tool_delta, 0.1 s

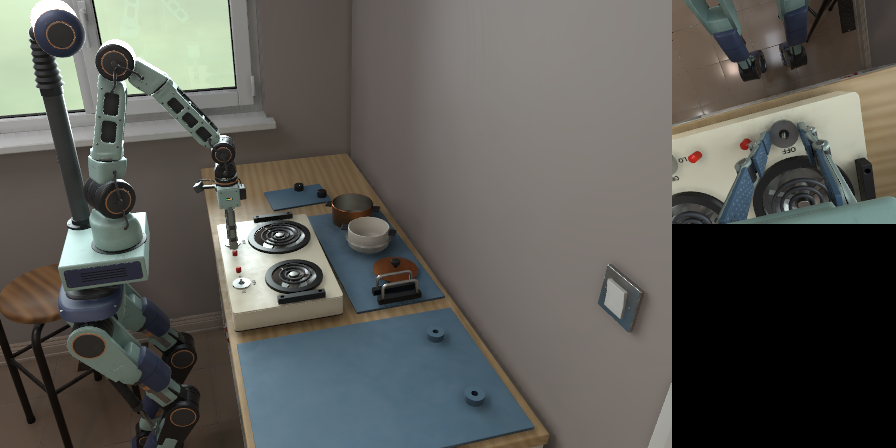R -313 917 1548, 0 100 0, -25 0 97, 48. Base. Camera 1009, 0 49 87, 100 0 0

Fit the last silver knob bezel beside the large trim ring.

R500500500500500500509 B500500500
